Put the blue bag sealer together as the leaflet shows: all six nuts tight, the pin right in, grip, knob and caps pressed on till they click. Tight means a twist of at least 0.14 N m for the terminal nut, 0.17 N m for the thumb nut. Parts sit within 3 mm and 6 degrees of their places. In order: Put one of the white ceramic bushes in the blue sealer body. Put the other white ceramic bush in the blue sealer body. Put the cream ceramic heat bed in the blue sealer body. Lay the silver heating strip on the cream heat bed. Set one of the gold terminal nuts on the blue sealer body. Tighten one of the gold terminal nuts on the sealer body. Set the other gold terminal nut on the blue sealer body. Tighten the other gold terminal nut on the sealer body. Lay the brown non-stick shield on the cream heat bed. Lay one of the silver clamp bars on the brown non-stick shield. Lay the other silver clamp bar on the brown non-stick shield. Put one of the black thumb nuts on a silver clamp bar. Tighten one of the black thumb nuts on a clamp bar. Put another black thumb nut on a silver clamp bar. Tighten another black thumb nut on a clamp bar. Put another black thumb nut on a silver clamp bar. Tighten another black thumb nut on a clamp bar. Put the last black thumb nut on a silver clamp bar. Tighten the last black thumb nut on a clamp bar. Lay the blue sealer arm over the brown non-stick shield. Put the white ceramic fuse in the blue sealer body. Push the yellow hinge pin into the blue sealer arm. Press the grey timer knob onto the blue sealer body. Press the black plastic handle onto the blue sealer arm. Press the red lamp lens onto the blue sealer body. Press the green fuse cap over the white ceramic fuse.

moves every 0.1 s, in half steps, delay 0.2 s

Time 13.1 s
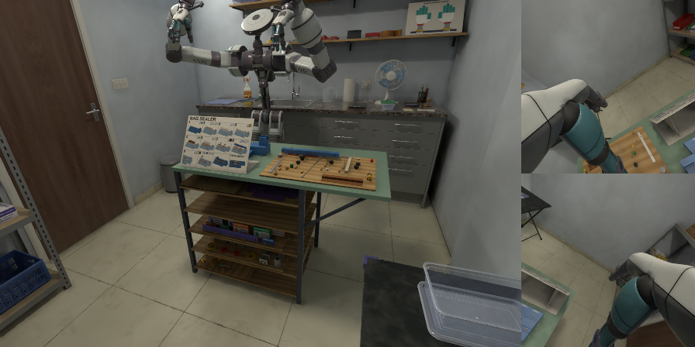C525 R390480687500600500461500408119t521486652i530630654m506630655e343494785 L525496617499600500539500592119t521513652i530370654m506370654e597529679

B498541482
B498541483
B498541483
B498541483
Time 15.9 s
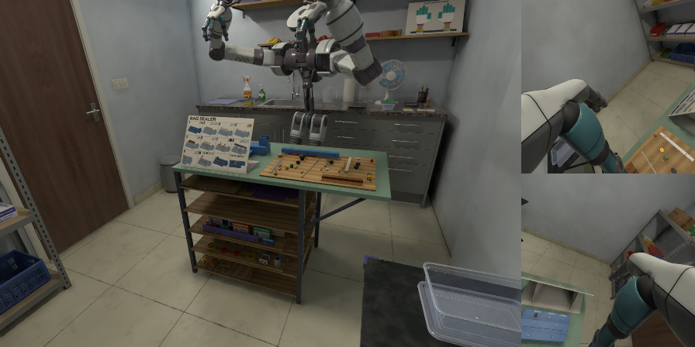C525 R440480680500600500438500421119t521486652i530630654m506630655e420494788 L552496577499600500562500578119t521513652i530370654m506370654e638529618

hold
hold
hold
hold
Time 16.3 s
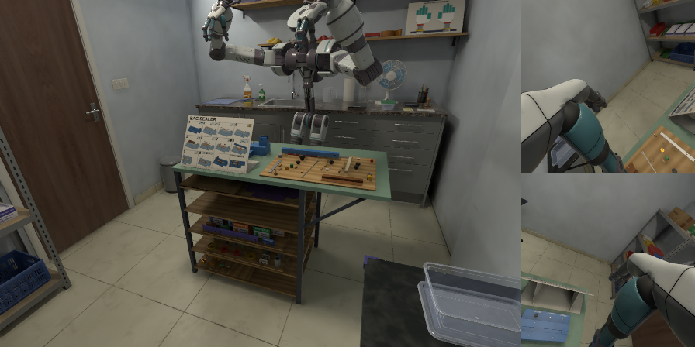C525 R440480680500600500438500422119t521486652i530630654m506630655e421494787 L552496576499600500562500578119t521513652i530370654m506370654e638529617

Le524480501
Le545462504
Le555456507
Le549456509
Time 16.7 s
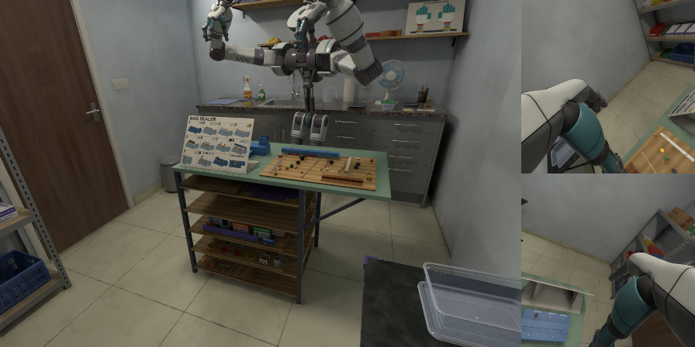C525 R440480680500600500438500422119t521486652i530630654m506630655e421494787 L552496577499600500562500578119t521513652i530370654m506370654e640528617

L502500501e545458509
Le544456510
Le539458510
Le537458511
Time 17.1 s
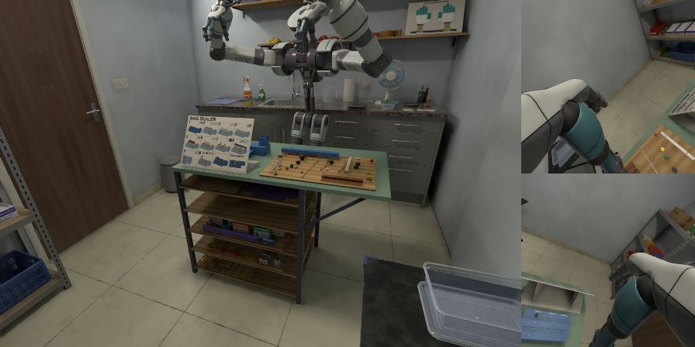C525 R440480680500600500438500422119t521486652i530630654m506630655e421494788 L552496577500600500562500578119t521514652i530370654m506370654e650518619

Le537460511
Le534460512
Le530462512
Le527460513
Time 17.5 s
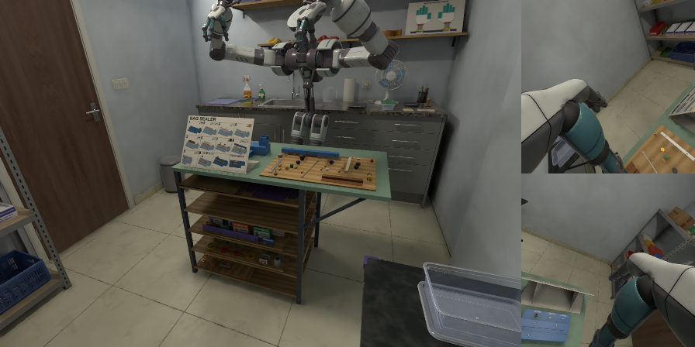C525 R440480680500600500438500422119t521486652i530630654m506630655e421494787 L552496577500600500562500578119t521514652i530370654m506370654e657509621

Le524460514
L500500500e522464513
Le519470511
hold
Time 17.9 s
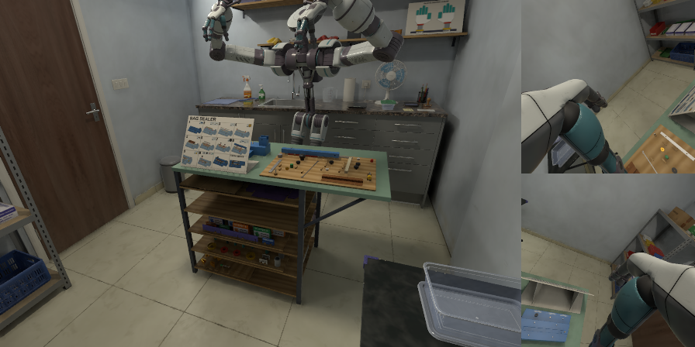C525 R440480680500600500438500422119t521486652i530630654m506630655e421494787 L552496577500600501562500578119t521514652i530370654m506370654e663501623

hold
hold
hold
hold
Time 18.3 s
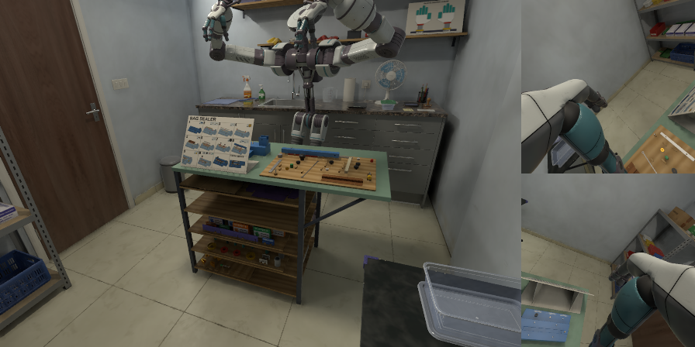C525 R440480680500600500438500422119t521486652i530630654m506630655e421494787 L552496577499600500562500578119t521514652i530370654m506370654e665497625

hold
Li498500500m500512500
Li495500500m500542491
Li493500499m501566464
Li494500499m502557446
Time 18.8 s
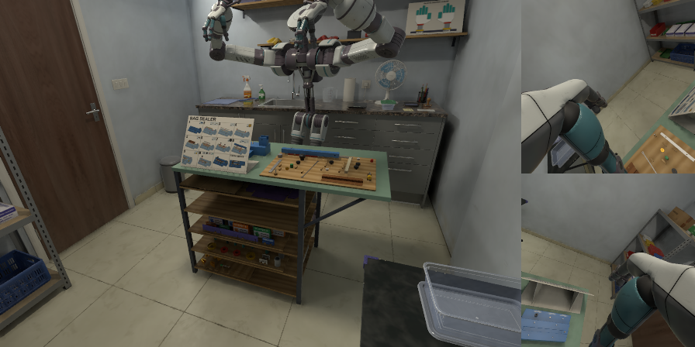C525 R440480680500600500438500422119t521486652i530630654m506630655e421494787 L552496577499600500562500578114t521514652i528371654m506388653e665497625

Lm501529456
Lm500506478
Lm501502490
hold
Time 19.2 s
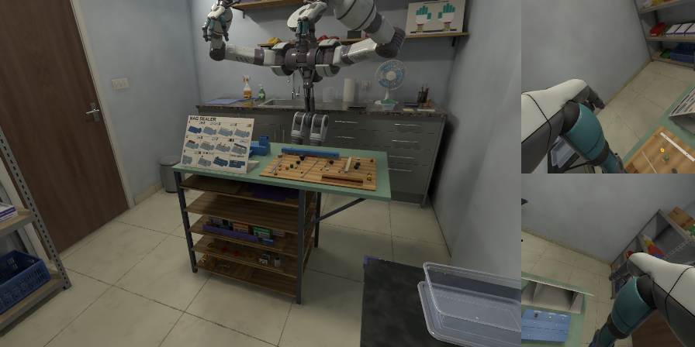C525 R440480680500600500438500422119t521486652i530630654m506630655e421494787 L552496577499600500562500578086t521514652i522371653m508444600e665497625

hold
hold
L510516503t500497501i500510502
L523536507500498500500t500494501i500514502
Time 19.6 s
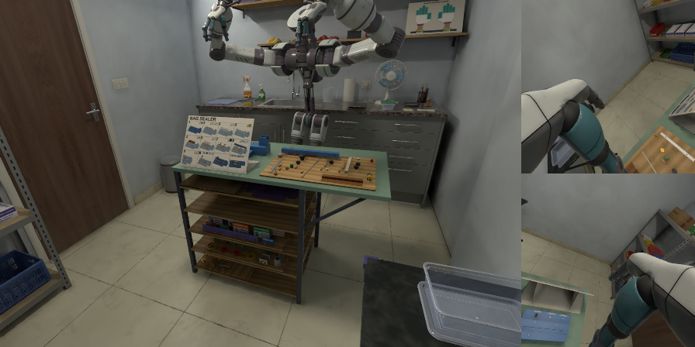C525 R440480680500600500438500422119t521486652i530630654m506630655e421494787 L552496577499600500562500578085t521514652i522371653m508446593e665497625

L539562510500496500500t500491501i500514501
L550578516500494500500t500490500i500511500
L558592517500494500500t500490500i500510500e577530538
L562598519500494500500t500490500i500511496
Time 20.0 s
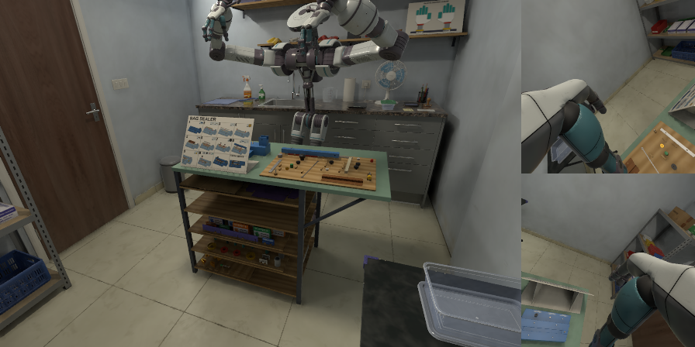C525 R440480680500600500438500422119t521486652i530630654m506630655e421494787 L558506578499600500561500580069t522506653i522386654m508446593e671501627

L564602520500494500500t500489500i501511490
L561608521502494501500t500490499i502510485
L562602519502494501500t500490494i502508485
L562600519500494500500t501489487i501504492
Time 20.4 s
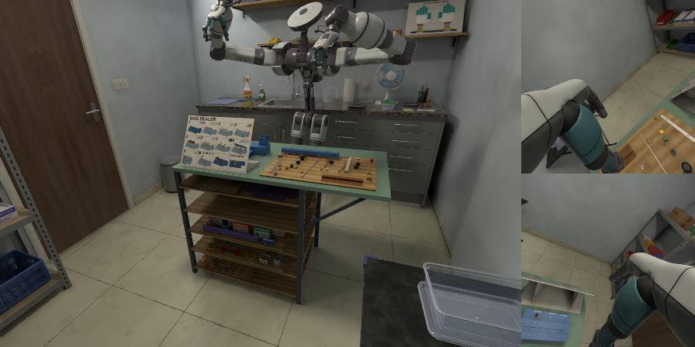C525 R440480680500600500438500422119t521486652i530630654m506630655e422494788 L571527583500600500557501582048t522492653i523402647m508446593e688508636

L564602520500494500500t502489482i501504497
L564602520500494500500t502491486i501504499
L564602520500494500500t501497493
L561602521500494500500t500497498
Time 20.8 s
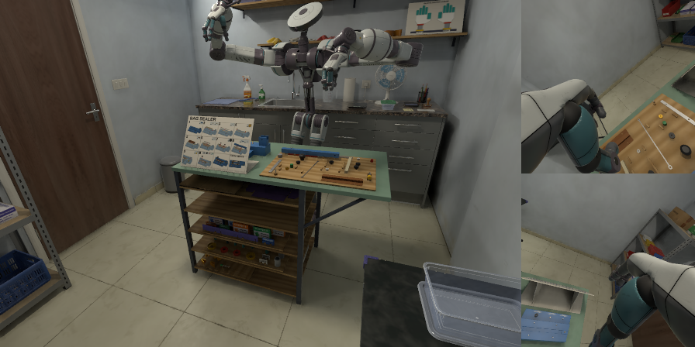C525 R440480680500600500438500422119t521486652i530630654m506630655e422494788 L584549587499600500553501585029t524477637i525409636m508446593e703513648

L561604521500494500500e548504552
L563602522502494501500t500498500e544504555
L564602520502494501500e539502552
L563600517500494500500t500498499i500502499m500500498e534498548
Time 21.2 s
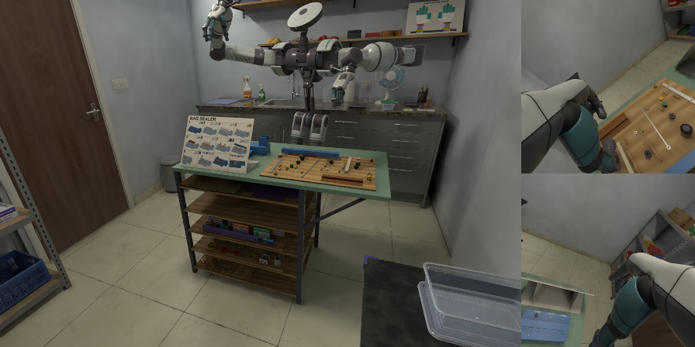C525 R440480680500600500438500422119t521486652i530630654m506630655e421494788 L597571591500600499549501587024t524474633i525412635m508446593e715514660

L563604522500494500500t500499500i499500500m500500499
L563600522500494500500
L563602522500494500500i500499501m500500501
L562604519498494499500
